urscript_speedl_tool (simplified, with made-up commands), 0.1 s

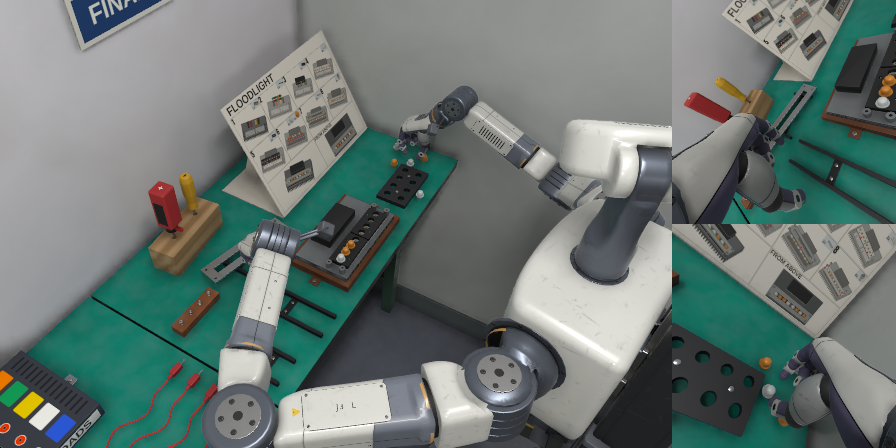R 213 1022 1253, 0 100 0, -83 0 56, 14, tips 15 26 124, 15 67 125, 6 44 74, -10 40 66, -21 39 60. L -130 926 756, 0 100 0, 41 0 -91, 44, tips 15 -6 124, 15 -87 125, 6 -43 75, -10 -40 66, -21 -39 59. Base. Camera 1068, 0 72 69, 100 0 0

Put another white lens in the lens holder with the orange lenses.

right: speedl(in_tool([0.005, 0.002, 0.070, 0.00, 0.00, -0.08]), a=5)
right: rq_move(217)
right: set_thumb([0.000, 0.000, 0.000])
right: set_index([0.000, 0.000, 0.000])
right: set_middle([0.000, 0.000, 0.000])
right: set_ring([0.000, 0.000, 0.000])
right: set_little([0.000, 0.000, 0.000])
left: speedl(in_tool([0.000, 0.000, 0.000, 0.00, 0.00, 0.00]), a=5)
left: rq_move(138)
left: set_thumb([0.000, 0.000, 0.000])
left: set_index([0.000, 0.000, 0.000])
left: set_middle([0.000, 0.000, 0.000])
left: set_ring([0.000, 0.000, 0.000])
left: set_little([0.000, 0.000, 0.000])
set_base([0.000, 0.000, 0.00])
